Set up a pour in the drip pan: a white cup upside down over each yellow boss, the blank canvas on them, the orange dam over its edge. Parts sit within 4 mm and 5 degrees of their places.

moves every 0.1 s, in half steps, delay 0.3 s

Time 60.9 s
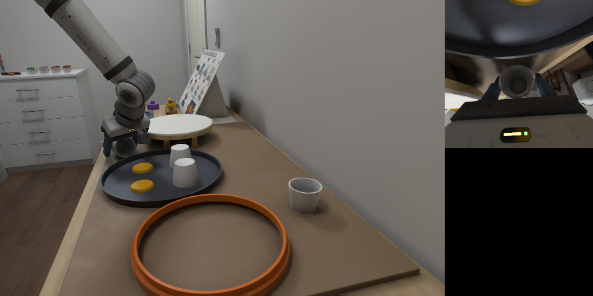C521 R426572439458580542429500429070e395452397

R501502498478500479500
R503500500474500474500
R504500498474500474500
R505500496474500474500
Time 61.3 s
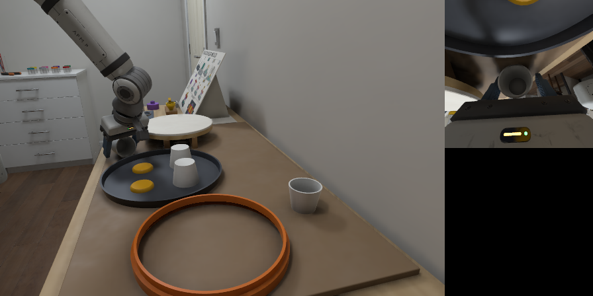C521 R427572438465587535429500429070e391449399

R503502495473500473500
R502500497473500473500
R502500497473500473500
R505500496473500473500
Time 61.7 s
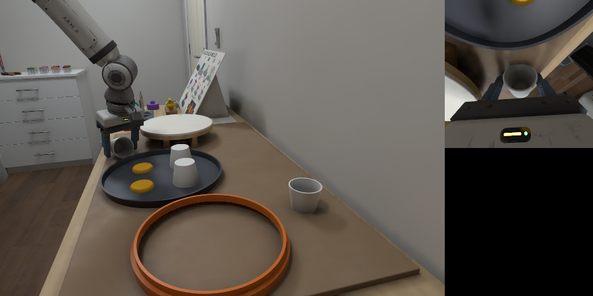C521 R428573438481596519429500429070e385445402

R505500496474500474500
R502498497473500476500
R502498497473502473500
R505498496473502473500
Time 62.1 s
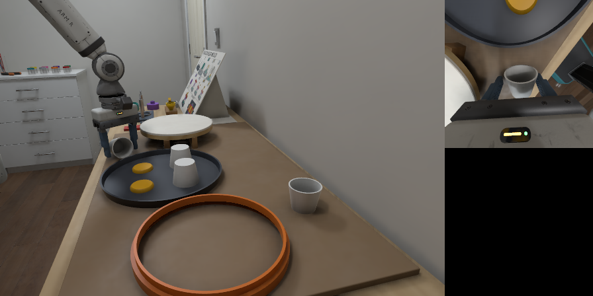C521 R428573437502600499430500429070e378442407

R505498496473500473500
R505498496473500473500
R504498498473500473500
R504496498473500473500
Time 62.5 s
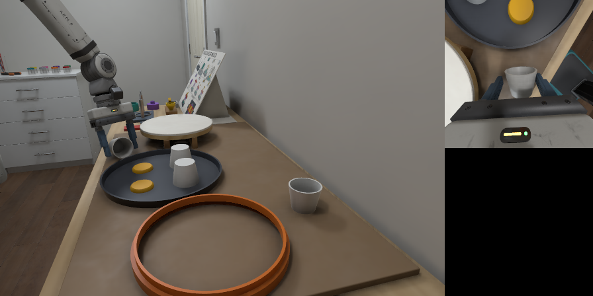C521 R429572436523594477429500429070e373442415

R505496496474500471497
R504496498475500473500
R504496498474500474500
R502496497473500473500
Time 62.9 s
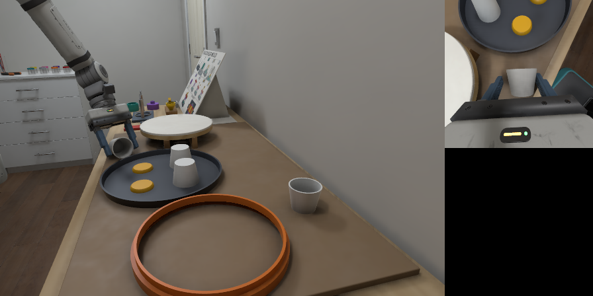C521 R430572436539583461430500429070e371444422

R501496498474500474500
R500496500479500478500
R501498498486500485500
R501500498492500494497
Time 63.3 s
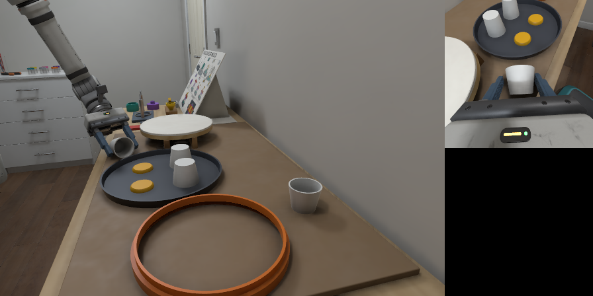C521 R430571435554565446430500429067e371450431

R500500500498500499497
hold
R498500499500500500497
hold
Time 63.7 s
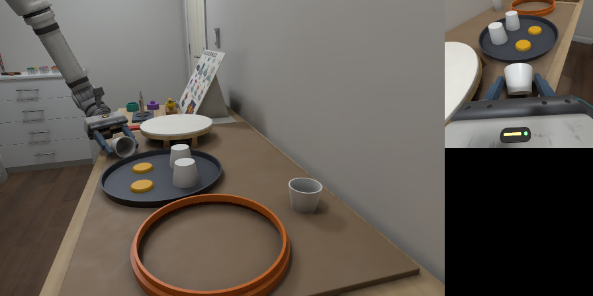C521 R431571435560554441430500429064e371455437

R500500500500500500497
hold
R500498500500500500497
hold
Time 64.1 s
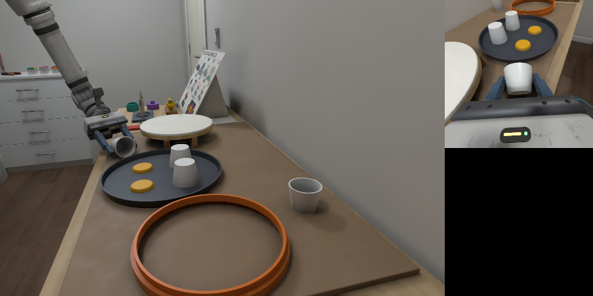C521 R430571435560554441430500429058e371455437

R500500500500502500497
hold
hold
hold
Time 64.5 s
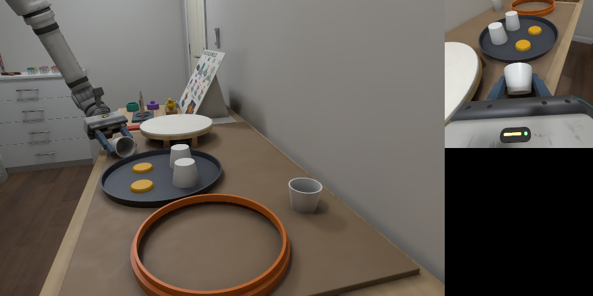C521 R430571435560554441430500429055e371455437

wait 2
R500476497508510506500
R499452494513520512500
R500444493518526513500
R501448491521528512500
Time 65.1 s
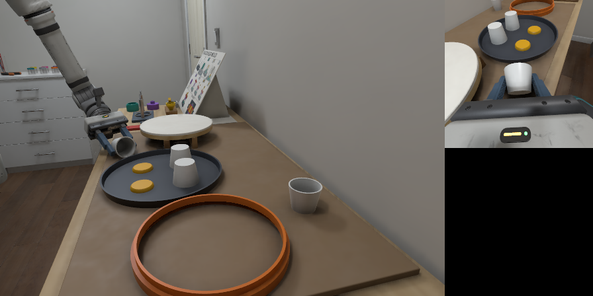C521 R430571435559555440429500430055e371455437

R505456486521528512500
R507462480522528511500
R509472477523530509500
R511478474523530509500
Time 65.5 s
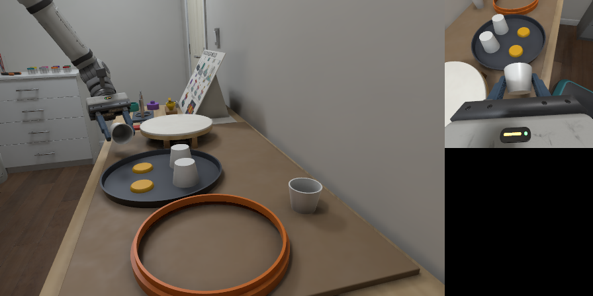C521 R431559433541569440416502445055e369446427

R513482472524528507500
R513486472524528507500
R513488472523530506500
R514488473524530505500
